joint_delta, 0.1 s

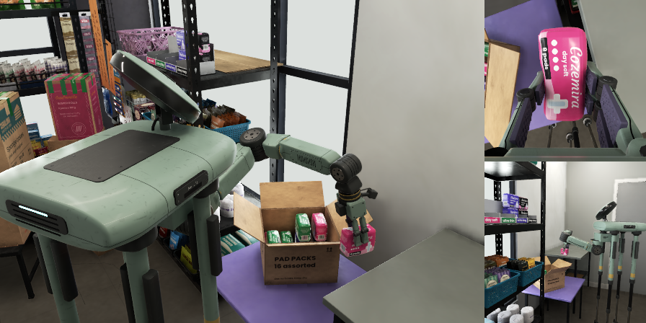R joints 4 109 82 108 82 86 -67, 491 -445 919, 17 -17 -97, -73 -69 0, 45. Torso joints 595. Base. Camera -609 -634 1641, 81 43 -40, 47 -88 -2

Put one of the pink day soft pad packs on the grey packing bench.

R566490503460520542384499 B500500500
